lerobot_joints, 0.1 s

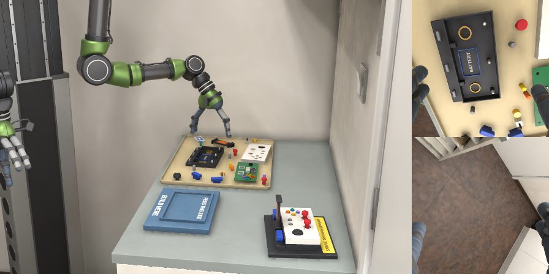R joints 0 -35 130 0 -99 0, 309 -221 1004, 58 0 -82, 82 0 58, 126, tips 0 -75 146, 12 74 147, -12 74 147. L joints 74 -16 108 32 -66 124, 222 517 944, 0 1 -100, 91 41 1, 121, tips 0 70 146, 12 -68 147, -12 -68 147. Torso joints 823. Base. Camera 1600 -653 1534, -73 61 -32, 64 77 0
{"right_j1.pos": 0.0, "right_j2.pos": -35.5, "right_j3.pos": 129.9, "right_j4.pos": -0.1, "right_j5.pos": -99.1, "right_j6.pos": 0.2, "right_grip.pos": 100, "right_thumb_x.pos": 0.0, "right_thumb_y.pos": -74.9, "right_thumb_z.pos": 145.6, "right_index_x.pos": 11.5, "right_index_y.pos": 73.7, "right_index_z.pos": 146.7, "right_middle_x.pos": -11.5, "right_middle_y.pos": 73.7, "right_middle_z.pos": 146.7, "left_j1.pos": 73.8, "left_j2.pos": -16.3, "left_j3.pos": 108.0, "left_j4.pos": 32.2, "left_j5.pos": -66.1, "left_j6.pos": 123.7, "left_grip.pos": 96, "left_thumb_x.pos": 0.0, "left_thumb_y.pos": 69.9, "left_thumb_z.pos": 145.7, "left_index_x.pos": 11.5, "left_index_y.pos": -68.5, "left_index_z.pos": 146.9, "left_middle_x.pos": -11.5, "left_middle_y.pos": -68.5, "left_middle_z.pos": 146.9, "t1.pos": 823.2, "forward.pos": 0.0, "left.pos": 0.0, "turn_left.pos": 0.0}

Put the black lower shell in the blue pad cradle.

{"right_j1.pos": -0.1, "right_j2.pos": -35.5, "right_j3.pos": 129.9, "right_j4.pos": -0.1, "right_j5.pos": -99.1, "right_j6.pos": 0.3, "right_grip.pos": 100, "right_thumb_x.pos": 0.0, "right_thumb_y.pos": -74.8, "right_thumb_z.pos": 145.6, "right_index_x.pos": 11.5, "right_index_y.pos": 73.6, "right_index_z.pos": 146.8, "right_middle_x.pos": -11.5, "right_middle_y.pos": 73.6, "right_middle_z.pos": 146.8, "left_j1.pos": 77.7, "left_j2.pos": -17.6, "left_j3.pos": 101.9, "left_j4.pos": 31.9, "left_j5.pos": -55.6, "left_j6.pos": 127.0, "left_grip.pos": 96, "left_thumb_x.pos": 0.0, "left_thumb_y.pos": 69.9, "left_thumb_z.pos": 145.7, "left_index_x.pos": 11.5, "left_index_y.pos": -68.5, "left_index_z.pos": 146.8, "left_middle_x.pos": -11.5, "left_middle_y.pos": -68.5, "left_middle_z.pos": 146.8, "t1.pos": 823.2, "forward.pos": 0.0, "left.pos": 0.0, "turn_left.pos": 0.0}
